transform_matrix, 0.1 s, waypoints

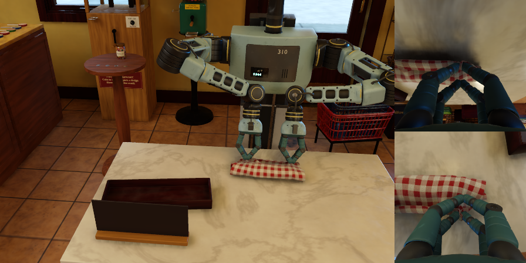R 369 -64 901, 40 0 -92, 1 -100 0, 0, tips 19 1 130, 19 11 131, -19 7 131, -19 -8 131. L 372 84 904, 40 1 -92, -1 100 0, 0, tips 19 9 131, 19 -7 131, -19 -4 132, -19 6 132. Base. Camera 1441 -95 1606, -86 -12 -50, -14 99 0
right matrix: 0.917 0.007 0.400 0.369 0.008 -1.000 -0.002 -0.064 0.400 0.005 -0.917 0.901; gripper: 0.000; thumb: 0.019 0.001 0.130; index: 0.019 0.011 0.131; middle: -0.019 0.007 0.131; ring: -0.019 -0.008 0.131
left matrix: -0.918 -0.009 0.396 0.372 -0.006 1.000 0.007 0.084 -0.396 0.004 -0.918 0.904; gripper: 0.000; thumb: 0.019 0.009 0.131; index: 0.019 -0.007 0.131; middle: -0.019 -0.004 0.132; ring: -0.019 0.006 0.132
base: 0.000 0.000 0.000

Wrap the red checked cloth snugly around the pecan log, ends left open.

right matrix: 0.915 0.007 0.403 0.369 0.009 -1.000 -0.002 -0.064 0.403 0.006 -0.915 0.900; thumb: 0.019 0.022 0.116; index: 0.019 -0.022 0.110; middle: -0.019 -0.026 0.107; ring: -0.019 0.026 0.107
left matrix: -0.917 -0.008 0.399 0.371 -0.006 1.000 0.006 0.084 -0.399 0.003 -0.917 0.903; thumb: 0.018 -0.017 0.116; index: 0.019 0.027 0.107; middle: -0.019 0.031 0.105; ring: -0.019 -0.028 0.106
base: 0.000 0.000 0.001
